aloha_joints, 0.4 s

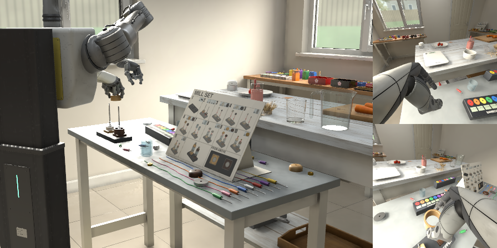R joints 111 13 -102 95 -93 99 16, 513 33 205, 47 2 -88, 6 -100 1, 29, tips 13 18 134, 16 78 135, 7 48 68, -11 47 60. L joints 71 45 -59 86 90 -51 31, 746 56 241, -25 -43 -87, -87 49 1, 16, tips 15 -28 134, 16 -74 136, 6 -47 80, -11 -43 71. Torso joints 724. Base. Camera -1281 -1116 529, 89 39 -22, 40 -92 0
[1.232, 0.783, -1.026, 1.502, 1.578, -0.888, 0.539, 0.15, 0.015, -0.028, 0.134, 0.016, -0.074, 0.136, 0.006, -0.047, 0.080, -0.011, -0.043, 0.071, 1.939, 0.221, -1.788, 1.665, -1.619, 1.723, 0.286, 0.28, 0.013, 0.018, 0.134, 0.016, 0.078, 0.135, 0.007, 0.048, 0.068, -0.011, 0.047, 0.060, 0.724, 0.000, 0.000, 0.000]

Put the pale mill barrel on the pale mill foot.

[1.232, 0.782, -1.027, 1.501, 1.577, -0.888, 0.540, 0.15, 0.015, -0.028, 0.134, 0.016, -0.073, 0.136, 0.006, -0.047, 0.080, -0.011, -0.043, 0.071, 1.972, 0.170, -1.757, 1.697, -1.701, 1.668, 0.191, 0.13, 0.013, 0.040, 0.130, 0.019, 0.057, 0.130, 0.007, 0.048, 0.068, -0.011, 0.047, 0.060, 0.724, 0.000, 0.000, 0.000]
